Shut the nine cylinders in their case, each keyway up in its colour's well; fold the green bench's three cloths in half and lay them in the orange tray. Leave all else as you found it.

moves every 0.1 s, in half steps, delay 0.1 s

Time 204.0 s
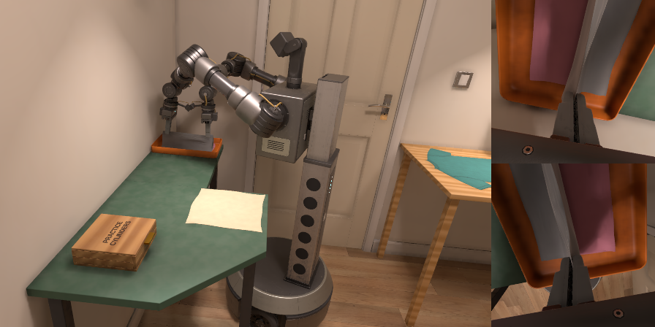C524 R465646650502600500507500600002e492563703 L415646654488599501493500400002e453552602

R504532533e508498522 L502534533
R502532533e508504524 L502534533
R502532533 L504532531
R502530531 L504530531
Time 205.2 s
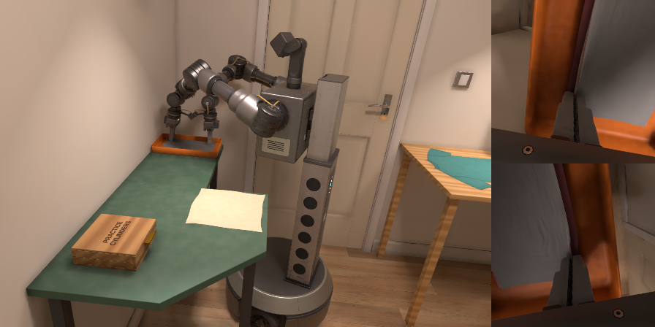C524 R466659664502600500507500600002e494568712 L416659668487599501493500400002e455565615

hold
R500500500500500500512 L500500500498500500512
R500500500
hold
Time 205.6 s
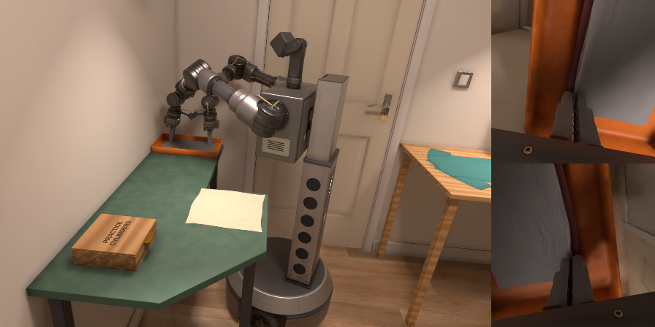C524 R466659664502600500507500600008e494568713 L416659668487599500493500400011e456565615

hold
R500500500500500500513 L500500500502500500513
hold
R500500500
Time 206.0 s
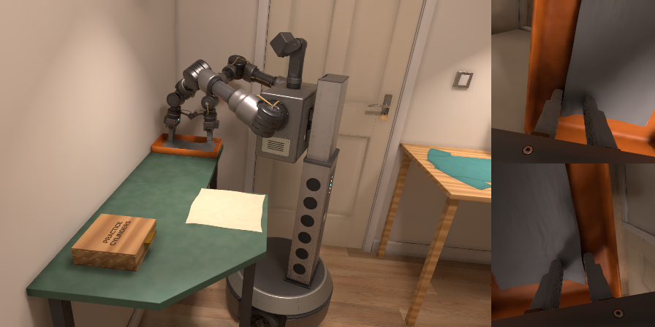C524 R466659664502600500507500600027e494568713 L416659668487599501493500400027e456565615

hold
R500500500500500500513 L500498498500500500513
hold
hold
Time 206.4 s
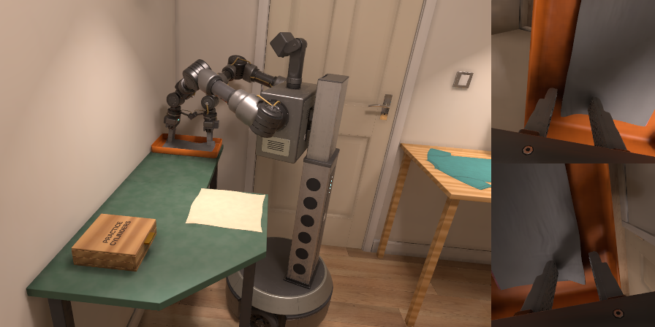C524 R466659664502600500507500600040e494568713 L416659667487599501493500400040e455565615

hold
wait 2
R502486498500500502500 L500488500
R502472498499500504500 L500474498
R503456494 L503456496
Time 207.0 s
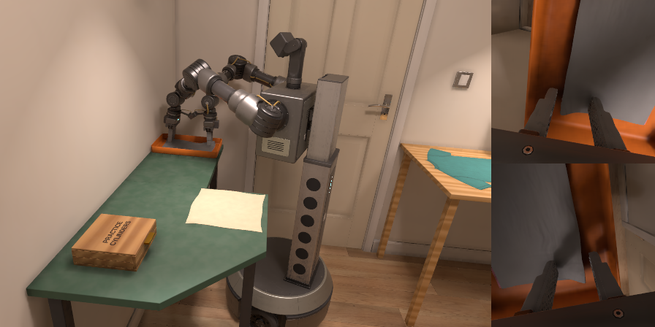C524 R466658664501600500507500600040e494568713 L416658667487599501493500400040e455564615

R504446491 L506444491
R508434481500498500500e513448486 L508434479498498498500
R511430476500494500514e516442483 L511430463498494498514
R517436475500484500500e518438479 L516436446499484496500
